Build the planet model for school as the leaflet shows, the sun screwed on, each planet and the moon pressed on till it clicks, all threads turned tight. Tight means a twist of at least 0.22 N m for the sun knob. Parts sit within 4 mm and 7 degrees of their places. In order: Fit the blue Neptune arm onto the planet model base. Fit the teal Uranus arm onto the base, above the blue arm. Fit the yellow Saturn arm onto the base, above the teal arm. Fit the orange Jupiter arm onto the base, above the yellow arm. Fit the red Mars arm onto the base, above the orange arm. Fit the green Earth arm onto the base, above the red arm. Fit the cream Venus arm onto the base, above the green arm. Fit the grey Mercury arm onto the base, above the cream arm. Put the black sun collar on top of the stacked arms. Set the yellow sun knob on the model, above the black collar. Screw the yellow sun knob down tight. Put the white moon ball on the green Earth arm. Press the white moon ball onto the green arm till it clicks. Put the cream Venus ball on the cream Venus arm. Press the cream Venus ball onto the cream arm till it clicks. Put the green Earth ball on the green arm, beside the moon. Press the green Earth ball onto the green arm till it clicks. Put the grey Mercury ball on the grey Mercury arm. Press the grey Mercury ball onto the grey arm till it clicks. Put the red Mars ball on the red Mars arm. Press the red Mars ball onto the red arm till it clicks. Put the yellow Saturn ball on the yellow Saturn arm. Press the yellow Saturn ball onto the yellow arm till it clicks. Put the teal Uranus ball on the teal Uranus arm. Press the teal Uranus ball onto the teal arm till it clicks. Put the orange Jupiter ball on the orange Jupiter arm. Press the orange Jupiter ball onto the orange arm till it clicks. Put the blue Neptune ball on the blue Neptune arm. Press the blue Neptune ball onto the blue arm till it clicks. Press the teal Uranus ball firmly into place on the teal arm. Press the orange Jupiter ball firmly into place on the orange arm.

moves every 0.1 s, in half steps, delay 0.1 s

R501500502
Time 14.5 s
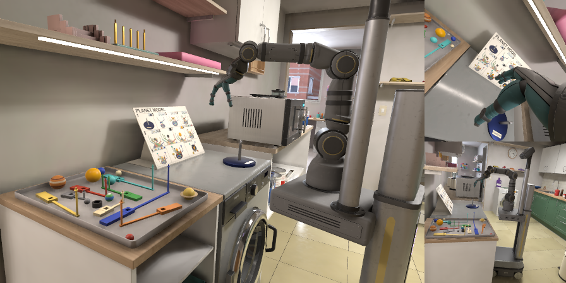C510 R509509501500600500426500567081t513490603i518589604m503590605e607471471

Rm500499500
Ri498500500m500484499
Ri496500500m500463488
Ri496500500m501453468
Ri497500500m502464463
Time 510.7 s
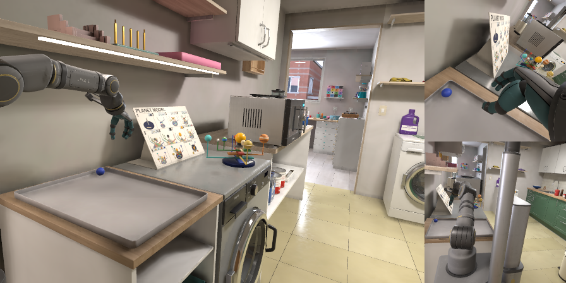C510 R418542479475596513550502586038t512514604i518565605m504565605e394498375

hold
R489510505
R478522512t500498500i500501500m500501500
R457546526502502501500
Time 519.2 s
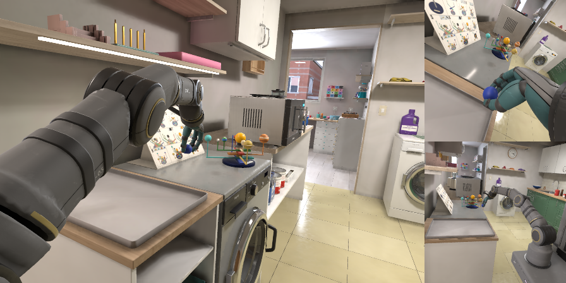C510 R489542443471594519553500585024t513520604i518558605m503556605e480506332

B454500500
B461500500
B470500500
B478500500
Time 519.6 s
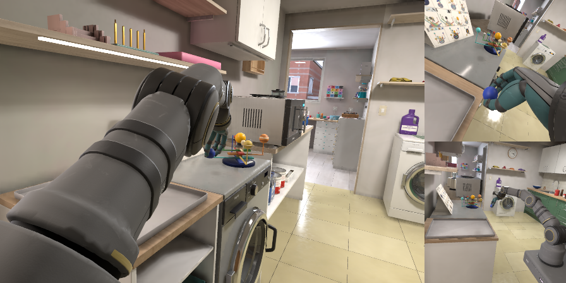C510 R505542434471594519553499585024t513520604i518558605m503556605e494506324

B486500500
hold
hold
hold
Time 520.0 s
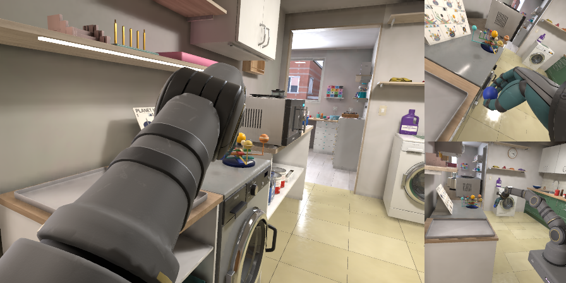C510 R509542432471594519553500585024t513520604i518558605m503556605e497506322

hold
hold
hold
R496498499
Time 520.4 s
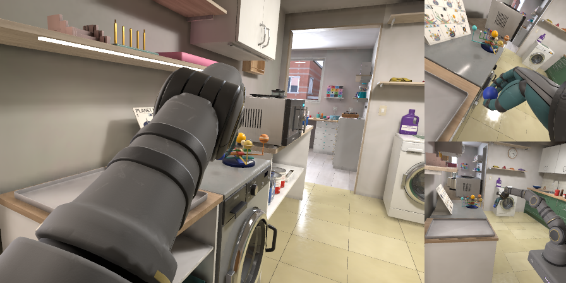C510 R508542432471594519553499585024t513520604i518558605m503556605e497506322

R485498498500498500500
R467498494500494500500
R437500490500486500500
R407500485500480500500
R375498481500472500500
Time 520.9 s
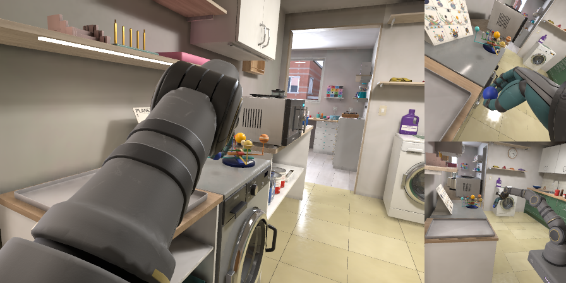C510 R503542431470594518550499587024t513520604i518558605m503556605e496502320

R353498477500468500500
R340498474500466500500
R335500471500464500500
R333500472500464500500
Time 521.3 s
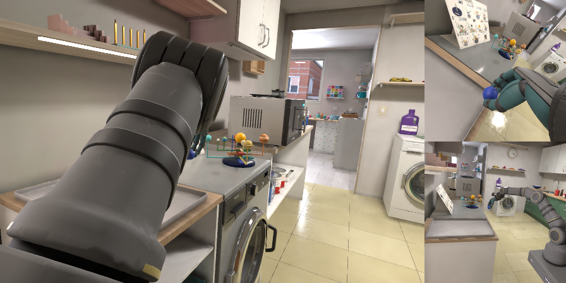C510 R480542427468594513535499594024t513520604i518558605m503556605e490496317

R333500472498464501500
R333498472498464501500
R333498472498464501500
R334500474500464500500
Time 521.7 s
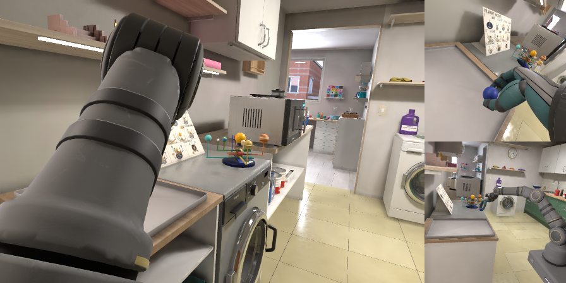C510 R454542423466594506515500599024t513520604i518558605m503556605e483495317

R336500473500464500500
R346500475501466502500
R364500478501470502500
R396498484501478502500
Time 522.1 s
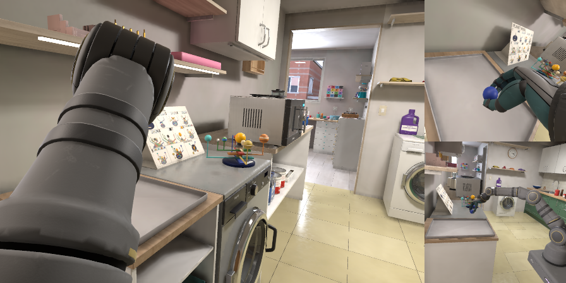C510 R429542418466594499496500600024t513520604i518558605m503556605e475498320

R429500488500484500500
R459500492
hold
R491498498
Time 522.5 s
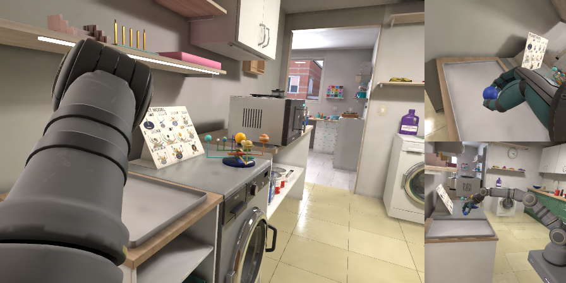C510 R417543416466594496487500599024t513520604i518558605m503556605e471501321

hold
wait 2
Rt500511497i499492498
hold
hold
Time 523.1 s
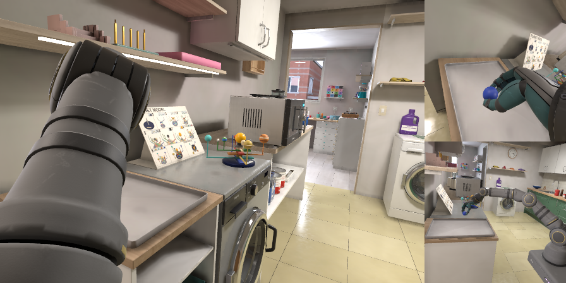C510 R416542416466594496487500599024t513520604i517558605m503556605e471501321

hold
hold
R500500500
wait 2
R507498488e516484492
R513494472e527466478
R526486441
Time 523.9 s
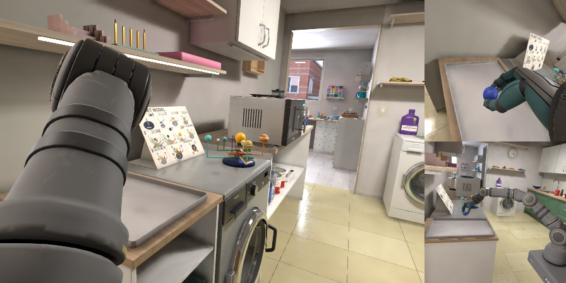C510 R417542415466594496487500599024t512520604i517558605m503556605e473499320

R537478414
R550474383
R557472365
R559474362
